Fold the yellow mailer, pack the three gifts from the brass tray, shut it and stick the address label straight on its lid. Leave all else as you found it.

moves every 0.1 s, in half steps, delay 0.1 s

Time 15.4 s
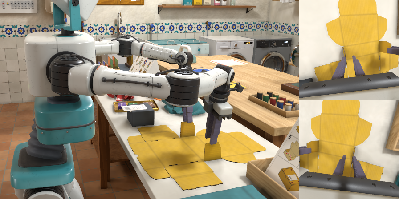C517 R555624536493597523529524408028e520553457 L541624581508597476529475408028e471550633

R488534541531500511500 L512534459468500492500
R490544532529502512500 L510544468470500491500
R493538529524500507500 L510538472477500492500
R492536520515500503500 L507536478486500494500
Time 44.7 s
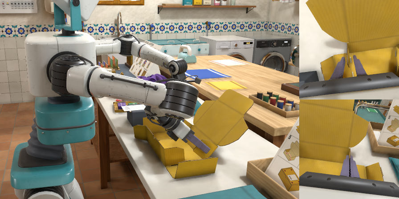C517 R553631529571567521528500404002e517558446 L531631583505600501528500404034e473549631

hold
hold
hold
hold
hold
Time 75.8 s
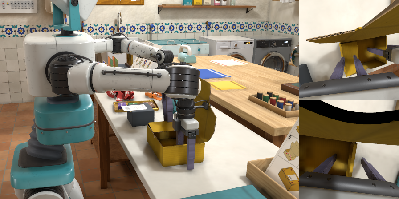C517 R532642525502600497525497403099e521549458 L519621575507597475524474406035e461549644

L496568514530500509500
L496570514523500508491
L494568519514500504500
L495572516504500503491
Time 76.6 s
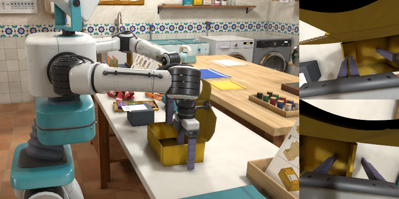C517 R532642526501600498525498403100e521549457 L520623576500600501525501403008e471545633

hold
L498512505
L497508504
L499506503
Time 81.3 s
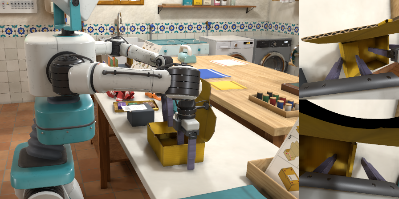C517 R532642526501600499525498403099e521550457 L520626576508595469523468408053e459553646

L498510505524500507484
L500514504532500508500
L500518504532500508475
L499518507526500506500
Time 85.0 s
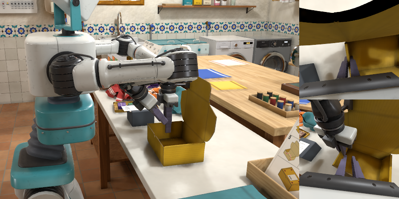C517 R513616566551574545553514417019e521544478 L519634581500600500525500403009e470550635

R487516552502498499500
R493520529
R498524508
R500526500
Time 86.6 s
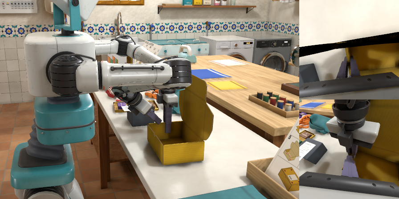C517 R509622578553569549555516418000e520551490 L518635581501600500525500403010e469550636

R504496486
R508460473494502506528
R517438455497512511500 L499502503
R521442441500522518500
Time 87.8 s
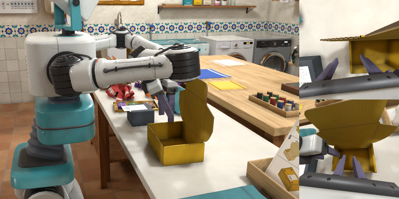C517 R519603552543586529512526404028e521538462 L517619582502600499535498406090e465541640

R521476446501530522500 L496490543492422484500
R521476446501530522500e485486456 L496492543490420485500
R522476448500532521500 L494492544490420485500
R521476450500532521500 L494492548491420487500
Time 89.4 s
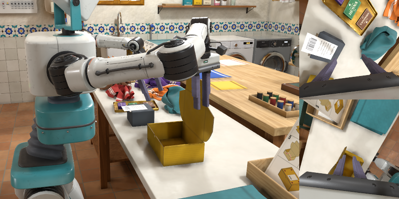C517 R544586519506600503415507449028e516533447 L506612646535593505551476583102e410547664

R536490490498536508500 L482504607483450493500
R534492491497532506500 L482504607483450493500
R520496496497520504500 L480506606483450493500
L480512603483450493500
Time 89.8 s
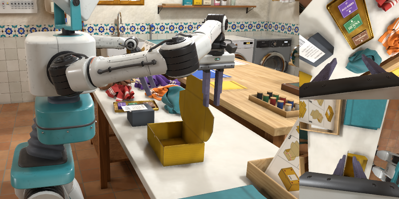C517 R551584517501600501405501470028e517532452 L502613667538592506520486597102e401548664

L485532587486458494500
L487556566491468496500
L493568538496482497500
L497562515499494498500
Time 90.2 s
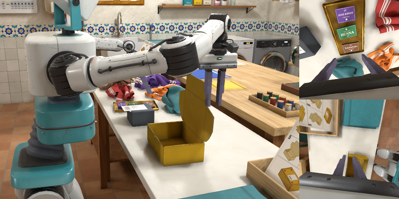C517 R553584517500600500403500476028e518532452 L498620689539592508483499599102e399550664

L499536503
hold
L501500497
hold
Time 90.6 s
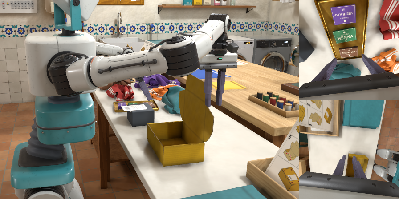C517 R553584517500600500403500476028e518532452 L498628691540591508481500598102e400551664

hold
hold
L499500498
L499498498
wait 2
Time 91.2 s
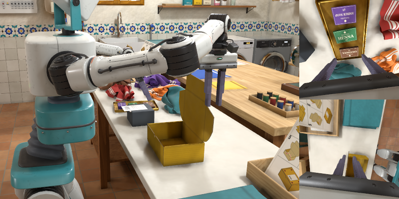C517 R553584517500600500403500476028e518532452 L497628690540591508481499598102e400551664

hold
L506530503500502500500
L511558508500504500500
L510560506
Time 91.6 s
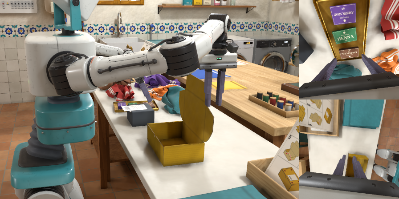C517 R553584517500600500403500476028e518532452 L498632691540591508482500598102e401551664

L504544503
L500524500
hold
hold
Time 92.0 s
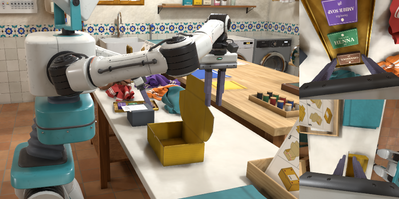C517 R553584517500600500403500476028e518532452 L499640691540591508482499598102e405553664

L500498500500502500493
hold
hold
L500500500500498500493
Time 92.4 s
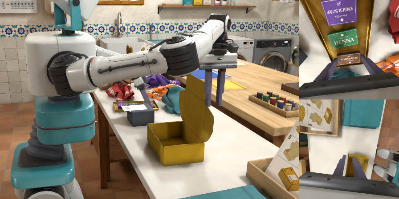C517 R553584517500600500403500476028e518532452 L499640692540591507483499599095e405553664

hold
L500500500500500500493
hold
L500500500500500500493
L500496500
L500474500
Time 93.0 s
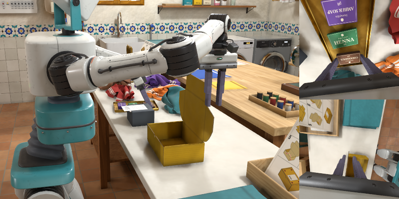C517 R553584517500600500403500476028e518532452 L499640692540591508483499598089e405553664

L500448500
L500432500
L500432500
L500456500
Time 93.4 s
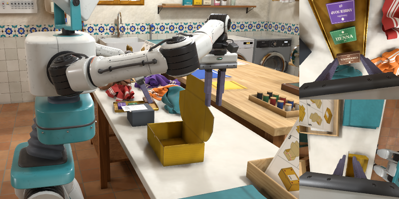C517 R553584517500600500403500476028e518532452 L499631692540591508483499598089e402552664

hold
hold
L500500500
L502494495
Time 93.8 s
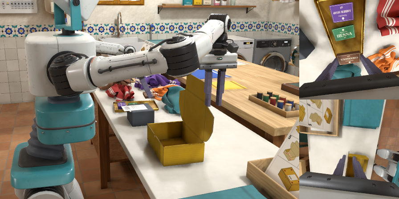C517 R553584517500600500403500476028e518532452 L499625692540591508483500598089e401551664

L506470472
L512446446
L516452419
L518472402500498500500
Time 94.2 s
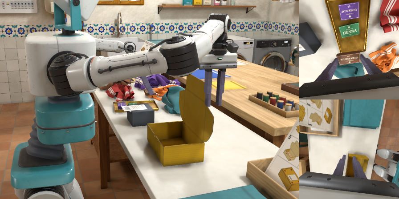C517 R553584517500600500403500476028e518532452 L501618683540591508482499598089e400550664

L519490395
L520496392498498501500
L519498390498498501500e531496504
L517498391498496501500e540496503
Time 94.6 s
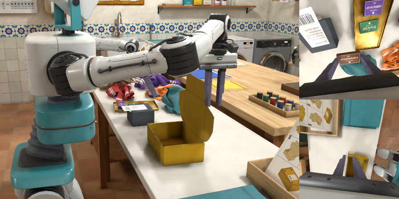C517 R553584517500600500403500476028e518532452 L505615663540591509481499598089e403550664

L518498393e548498501
L520498392500498500500e559498500
L520498392499498498500e567496494
L518498393497498499500
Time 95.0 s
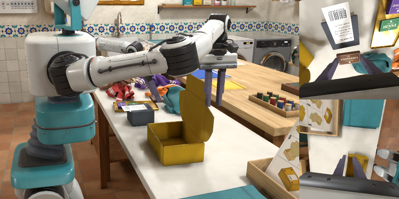C517 R553584517500600500403500476028e518532452 L509615637540591510478499598089e414549664

L518498393498498501500
L520498392498498501500
L522498393500498500500e598498471
L523498395e598494459
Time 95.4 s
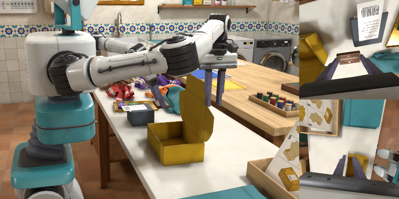C517 R553584517500600500403500476028e518532452 L514614614539591510476500597089e432549661

L528498395e600496449
L530498395497498499500e597502439
L533498396e592500430
L536498397
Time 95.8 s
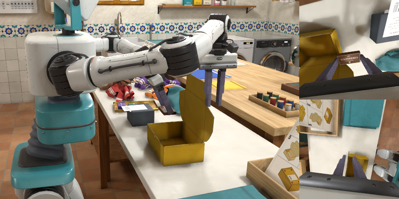C517 R553584517500600500403500476028e518532452 L520614591539591510475500597089e453549650

L538498398
L538498398
L538498398
L538498396
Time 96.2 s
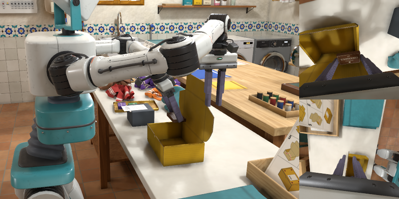C517 R553584517500600500403500476028e518532452 L529614568539591510475500597089e471549633

L537502399
L536514406
L524548435
L513584468e510536463
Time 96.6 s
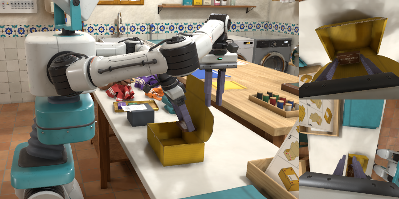C517 R553584517500600500403500476028e518532452 L536615549539591510475500597089e482551612

L504594491499502498500e502540483
L500586500e498542492
L499568503e497536495
L501548502500500500510e497526495
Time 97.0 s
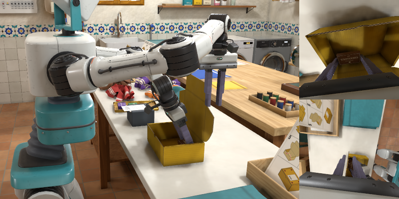C517 R553584517500600500403500476028e518532452 L537635545539591510475500597089e483559607

L500526500500500500509e498516496
hold
hold
hold
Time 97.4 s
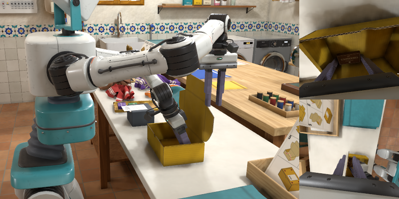C517 R553584517500600500403500476028e518532452 L537640545540591510476500597092e483563606

hold
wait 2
L498458501
L496414500500500500483
L490394503
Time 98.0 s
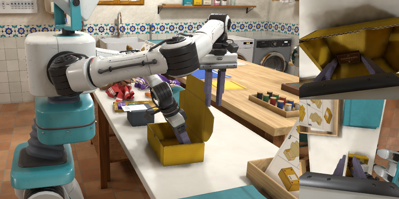C517 R553584517500600500403500476028e518532452 L537639545539591510475500597098e483561607

L483400511
L469430544502500504500
L452466576500500504500
L442490592498498505500
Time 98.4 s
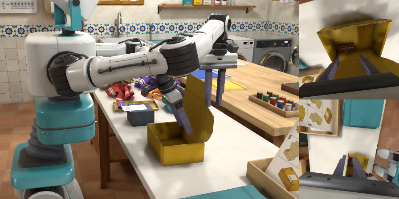C517 R553584517500600500403500476028e518532452 L534618547540591510476500597081e482551613

L440498596499498507500
L438500596499500507500
L438500596499500507500e433492588
L438500596e424492583
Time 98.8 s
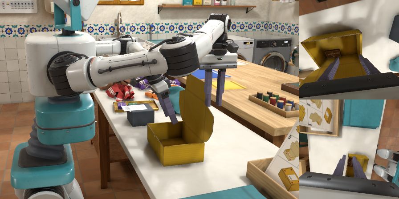C517 R553584517500600500403500476028e518532452 L522615566537593509476500597081e471550634

L440500596501500506500e416496581
L440502596499500507500e406500575
L438502596499500507500e396498569
L441502597499500507500e388498562
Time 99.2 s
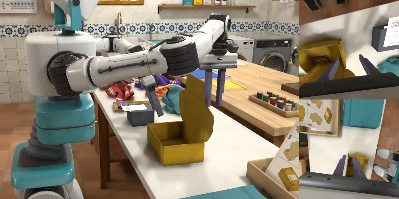C517 R553584517500600500403500476028e518532452 L509614587534594508476500597081e452549652

L446502599501502506500e382500551
L449504600500504504500e378502538
L452504601500504504500e376500527
L452502601500504504500
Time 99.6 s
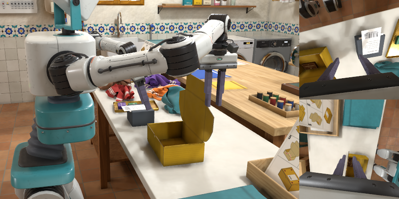C517 R553584517500600500403500476028e518532452 L495615611530595507478500597081e425549663

L454502601500504504500
L454504601500504504500
L454504601500506504500
L455504603500506504500
